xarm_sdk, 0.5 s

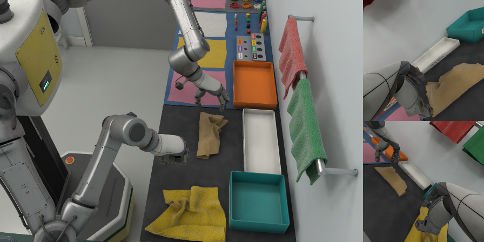R 538 -183 143, 5 1 -100, 97 24 5, 24, tips 14 23 134, 16 78 135, 7 47 81, -11 43 71. L 649 112 82, 2 0 -100, -100 9 -2, 70, tips 12 -8 135, 25 -94 136, 7 -94 136, -11 -94 131. Base. Camera 608 -766 1036, -5 64 -77, 100 7 0
right.set_servo_cartesian([537.9, -183.0, 142.6, 177.2, 0.0, 104.1])
right.set_gripper_position(194)
right.move_thumb(14.0, 22.9, 133.9)
right.move_index(16.4, 78.3, 135.2)
right.move_middle(7.1, 47.3, 80.8)
right.move_ring(-10.8, 43.3, 71.3)
left.set_servo_cartesian([649.2, 111.5, 82.1, -178.7, 0.2, -95.3])
left.set_gripper_position(570)
left.move_thumb(11.6, -8.2, 134.5)
left.move_index(24.8, -93.6, 135.9)
left.move_middle(6.6, -94.2, 135.6)
left.move_ring(-11.4, -94.4, 131.4)
base.move(0.0, 0.0, 0.0)

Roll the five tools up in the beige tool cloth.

right.set_servo_cartesian([538.0, -183.2, 142.5, 177.2, 0.0, 104.1])
right.set_gripper_position(192)
right.move_thumb(14.2, 22.7, 133.9)
right.move_index(16.3, 78.3, 135.2)
right.move_middle(7.0, 47.2, 80.8)
right.move_ring(-10.8, 43.7, 70.8)
left.set_servo_cartesian([641.1, 131.7, 81.7, -178.9, 0.1, -96.8])
left.set_gripper_position(642)
left.move_thumb(11.3, -3.6, 133.5)
left.move_index(24.8, -98.3, 135.9)
left.move_middle(6.6, -99.0, 135.5)
left.move_ring(-11.4, -99.1, 131.3)
base.move(0.0, -0.1, 0.0)
